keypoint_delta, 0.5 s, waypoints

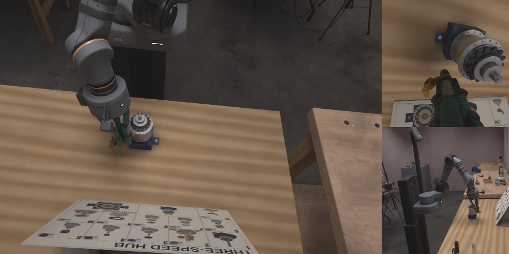R -109 703 370, 16 97 -16, 63 3 77, 12. Base. Camera 795, 10 85 52, 99 -12 0

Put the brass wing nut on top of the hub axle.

R475462549587435424582436416 B500500500
